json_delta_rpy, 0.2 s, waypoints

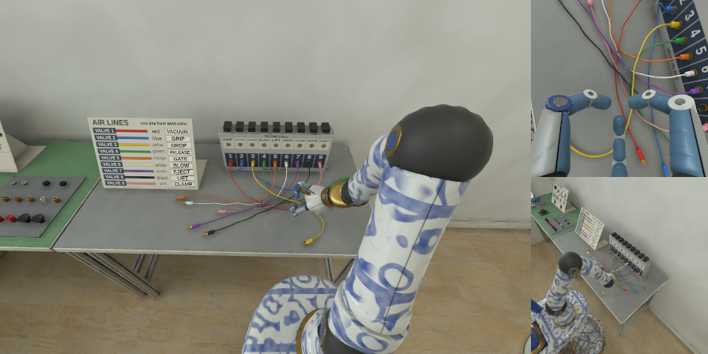R 472 35 954, 41 48 -77, 77 -64 1, 27, tips 0 -21 132, 19 11 132, -19 11 133. Base. Head 0 48. Camera 19 151 1595, 67 0 -74, 0 -100 0

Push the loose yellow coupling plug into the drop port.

{"arm": {"position": {"x": -17.5, "y": -19.7, "z": -2.7}, "rotation": {"roll": -5.0, "pitch": 0.2, "yaw": 15.0}, "index": {"index_x": -0.1, "index_y": -0.1, "index_z": -0.1}, "middle": {"middle_x": 0.0, "middle_y": 0.3, "middle_z": 0.5}}, "base": {"forward": 0.0, "left": 0.3, "turn_left": 0.0}, "head": {"pan": -0.5, "tilt": 0.0}}
